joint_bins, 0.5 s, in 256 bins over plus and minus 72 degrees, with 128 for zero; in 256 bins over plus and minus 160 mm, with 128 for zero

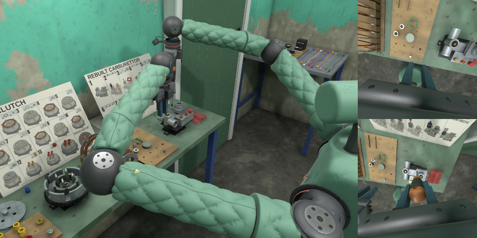R joints 115 33 -91 84 109 -104 -149, 827 -133 1116, 0 0 -100, 40 -92 0, 32. L joints 104 32 -82 101 -75 102 -109, 733 45 1027, 0 0 -100, 0 -100 0, 21. Torso joints 451. Base. Camera 49 835 1626, 52 -68 -52, -79 -61 2

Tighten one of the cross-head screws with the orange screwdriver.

132 128 121 129 131 133 200 0 128 128 128 128 128 128 128 48 128 128 128 128
